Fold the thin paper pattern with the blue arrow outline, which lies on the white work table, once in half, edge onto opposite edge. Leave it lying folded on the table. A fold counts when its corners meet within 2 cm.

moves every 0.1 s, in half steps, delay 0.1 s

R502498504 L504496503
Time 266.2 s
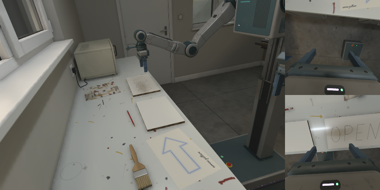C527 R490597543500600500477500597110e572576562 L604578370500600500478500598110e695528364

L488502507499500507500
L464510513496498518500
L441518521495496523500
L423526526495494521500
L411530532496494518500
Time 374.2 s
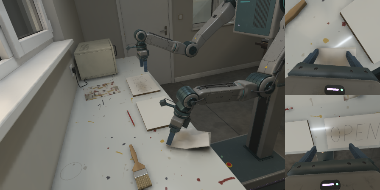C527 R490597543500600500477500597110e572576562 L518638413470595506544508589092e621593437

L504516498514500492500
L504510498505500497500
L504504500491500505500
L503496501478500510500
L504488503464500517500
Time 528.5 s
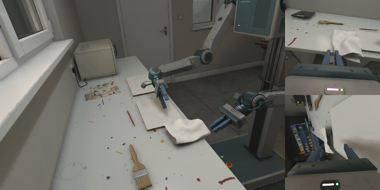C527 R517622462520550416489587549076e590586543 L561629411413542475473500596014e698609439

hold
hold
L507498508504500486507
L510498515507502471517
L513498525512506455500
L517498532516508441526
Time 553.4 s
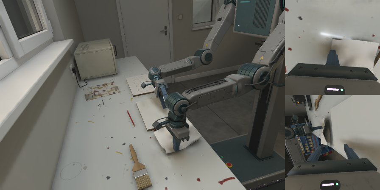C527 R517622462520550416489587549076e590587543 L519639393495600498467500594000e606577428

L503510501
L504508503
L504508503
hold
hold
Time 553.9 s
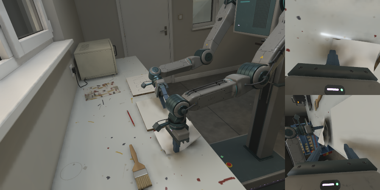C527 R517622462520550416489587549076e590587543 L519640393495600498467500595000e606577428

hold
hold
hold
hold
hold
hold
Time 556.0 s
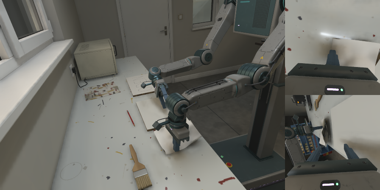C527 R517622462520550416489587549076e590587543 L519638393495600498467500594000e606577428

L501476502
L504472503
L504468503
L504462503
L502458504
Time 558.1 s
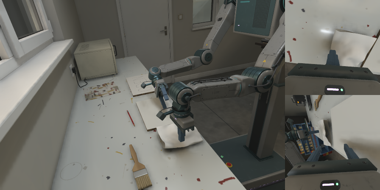C527 R517622462520550416489587549076e590587543 L527631397500600500469500595000e612584429

L509532504
L504526500
L504522498
L504518498
L504514498
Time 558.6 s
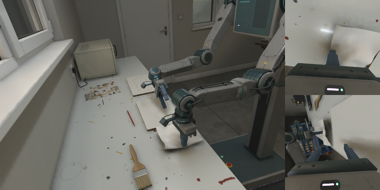C527 R517622462520550416489587549076e590587543 L528638398501600500469500595000e613585429

L504512498
L504510498
L503508501
L503510501
hold
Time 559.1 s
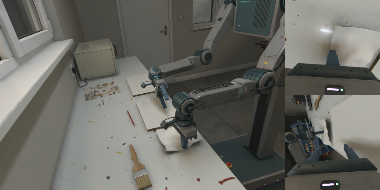C527 R517622462520550416489587549076e590587543 L528640397500600500469500595000e613584429

hold
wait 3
L503502501
L503496501
L503494501
L503490501
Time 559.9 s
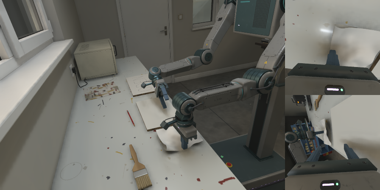C527 R517622462520550416489587549076e590587543 L529640397500600500469500595000e613585429

L501488502
L502484504
L502482504
L502480504
L501480502
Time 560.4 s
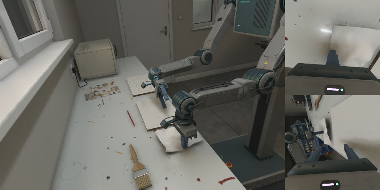C527 R517622462520550416489587549076e590587543 L529638397500600500469500595000e614585429

L501476502
L501472502
L504468503
L504464503
L502458504
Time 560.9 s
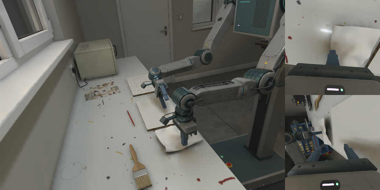C527 R517622462520550416489587549076e590587543 L528634397500600500469500595000e614584428

L501452502
L501450502
L501454502
L502462504
L504472503
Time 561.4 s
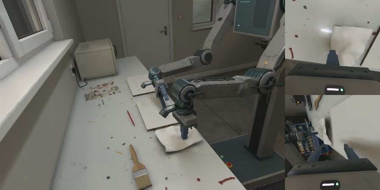C527 R517622462520550416489587549076e590587543 L528625397500600500469500595000e613583427

hold
hold
hold
hold
L515508508
L531520511
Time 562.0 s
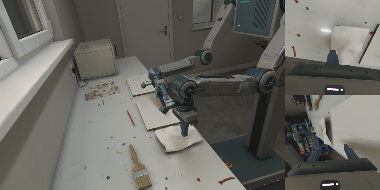C527 R517622462520550416489587549076e590587543 L529623397500600500469500595000e613583427

L547534515500498500500
L550540516
L544544515500498500500
L533544510
L520540507
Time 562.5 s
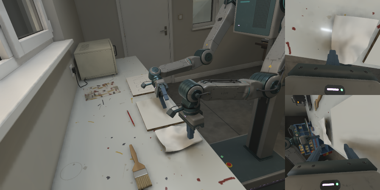C527 R517622462520550416489587549076e590587543 L536629399500600500468500595000e620590428

L511534503
L505528502
L504524498
L503520496
L503518496
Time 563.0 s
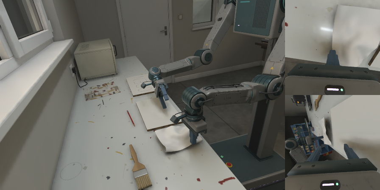C527 R517622462520550416489587549076e590587543 L538637399500600500468500595000e623592429

L504514498
L502512499
L503510501
L503510501
hold
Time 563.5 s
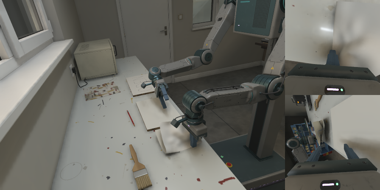C527 R517622462520550416489587549076e590587543 L538640399500600500468500595000e624592429

hold
hold
hold
hold
hold
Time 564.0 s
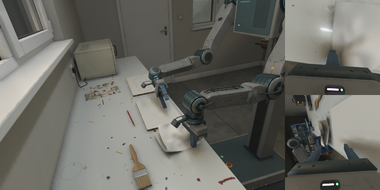C527 R517622462520550416489587549076e590586543 L538640399500600500468500595000e624592429

hold
hold
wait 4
L503502501
L503498501
L503494501
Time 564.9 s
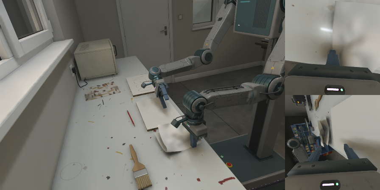C527 R517622462520550416489587549076e590587543 L538640399500600500468500595000e624592429

L503492501
L503490501
L501488502
L502486504
L502484504
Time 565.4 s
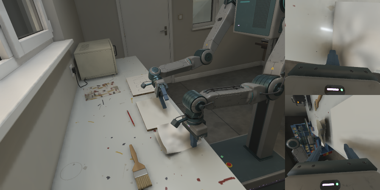C527 R517622462520550416489587549076e590587543 L539639398500600500468500595000e624592428

L501482502
L501482502
L501478502
L502476504
L502472504
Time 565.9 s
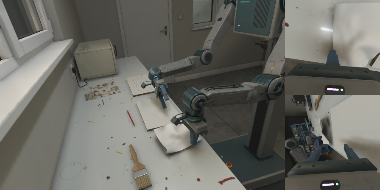C527 R517622462520550416489587549076e590587543 L538636398500600500468500595000e623592428

L502470504
L501464502
L501458502
L491454500
L484452500
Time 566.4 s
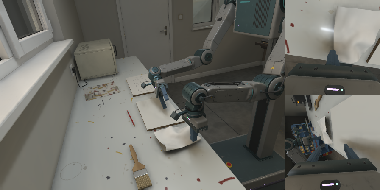C527 R517622462520550416489587549076e590587543 L538630398500600500468500595000e622591427

L474456498
L470464498
L477476499500502500500
hold
L496492502
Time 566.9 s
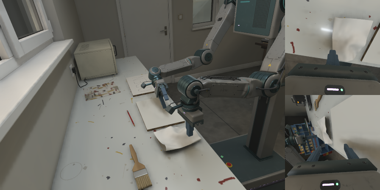C527 R517622462520550416489587549076e590587543 L534623398500600500468500595000e617587427

hold
hold
hold
R502488508500500500534 L502484499498500505540
R501480515 L503468496496500509540
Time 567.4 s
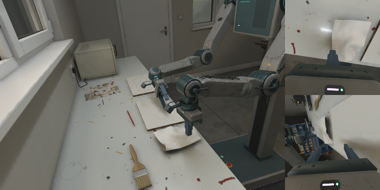C527 R517622462520550416489587549076e590587543 L533623398500600500468500595000e617586427

R502466524 L504446491492500518540
R503456530 L507428487490500524540
R503446535 L508412485488500529540
R503440539 L507402480488500532540
R503440539 L506402481488500532540
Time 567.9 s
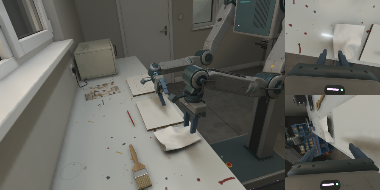C527 R517616466520550416489586549110e592588545 L533613395488599495468501595046e621588424

R502444538 L507408483488500529540
R502454533 L504422486491500525524
R501462527 L504438491493500520500
L504460495
R502486508
